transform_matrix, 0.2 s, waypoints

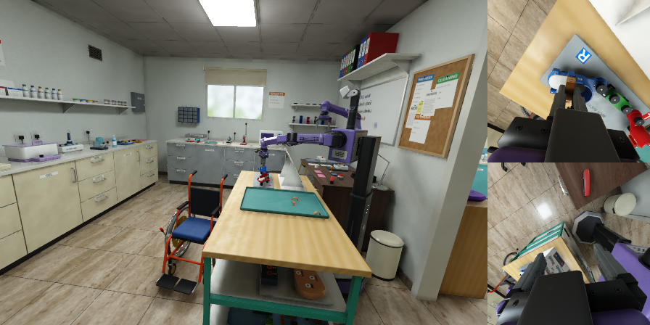R 361 -200 460, 0 0 -100, -94 -35 0, 94. L 651 311 106, 0 0 -100, -94 35 0, 15. Base. Camera -486 1751 523, 68 -70 -22, -71 -70 5
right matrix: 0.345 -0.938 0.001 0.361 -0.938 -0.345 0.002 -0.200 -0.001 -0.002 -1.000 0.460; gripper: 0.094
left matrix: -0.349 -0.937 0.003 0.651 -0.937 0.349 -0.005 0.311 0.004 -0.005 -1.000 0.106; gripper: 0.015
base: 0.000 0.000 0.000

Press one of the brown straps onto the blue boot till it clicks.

right matrix: 0.345 -0.938 0.002 0.360 -0.938 -0.345 0.002 -0.200 -0.001 -0.002 -1.000 0.460
left matrix: -0.350 -0.937 0.005 0.651 -0.937 0.350 -0.004 0.311 0.002 -0.006 -1.000 0.099; gripper: 0.000
